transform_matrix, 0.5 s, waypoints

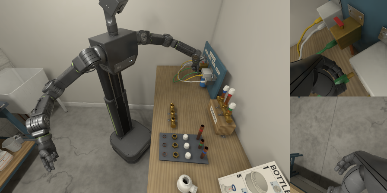R 306 -651 1117, 94 -10 -32, -34 -35 -88, 33, tips 13 16 104, 20 62 105, 6 62 105, -8 34 56, -18 33 50. L 415 636 1001, 41 -17 -90, 55 -74 39, 11, tips 13 -29 103, 20 -53 105, 6 -53 104, -8 -36 47, -18 -35 43. Base. Camera 799 -543 1723, -51 55 -66, 76 65 -5
right matrix: 0.024 -0.336 0.941 0.306 -0.933 -0.346 -0.100 -0.651 0.359 -0.876 -0.322 1.117; gripper: 0.033; thumb: 0.013 0.016 0.104; index: 0.020 0.062 0.105; middle: 0.006 0.062 0.105; ring: -0.008 0.034 0.056; little: -0.018 0.033 0.050
left matrix: 0.726 0.554 0.408 0.415 0.656 -0.736 -0.167 0.636 0.208 0.388 -0.898 1.001; gripper: 0.011; thumb: 0.013 -0.029 0.103; index: 0.020 -0.053 0.105; middle: 0.006 -0.053 0.104; ring: -0.008 -0.036 0.047; little: -0.018 -0.035 0.043
base: 0.000 0.000 0.000

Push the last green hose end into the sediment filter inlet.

right matrix: 0.024 -0.337 0.941 0.306 -0.933 -0.345 -0.100 -0.651 0.358 -0.876 -0.323 1.117; ring: -0.009 0.034 0.056
left matrix: 0.726 0.555 0.407 0.421 0.656 -0.736 -0.168 0.641 0.207 0.389 -0.898 1.002; gripper: 0.000; thumb: 0.017 -0.057 0.088; index: 0.018 -0.040 0.100; middle: 0.005 -0.039 0.097; ring: -0.008 -0.035 0.048
